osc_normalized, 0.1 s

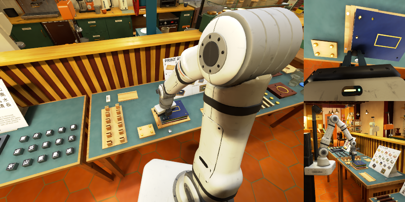R 400 153 64, 0 0 -100, 61 -79 0, 19. Base. Head 9 49. Camera 0 162 667, 65 10 -75, 16 -99 0

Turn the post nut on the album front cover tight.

[0.000, 0.000, 0.000, 0.000, 0.001, 0.004, 0.48, 0.000, 0.000, 0.000, 0.000, 0.000]
